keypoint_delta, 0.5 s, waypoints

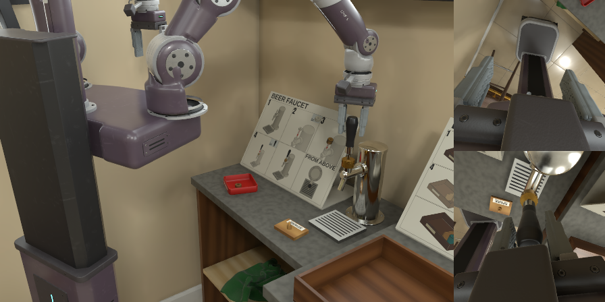R 316 379 1024, -1 100 0, 91 1 -42, 42. L -228 213 1258, 0 100 0, 83 0 -55, 94. Base. Camera 674, -1 39 92, 100 2 0

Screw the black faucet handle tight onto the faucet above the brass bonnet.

R500500501506500437494500560 L500500500 B500500500
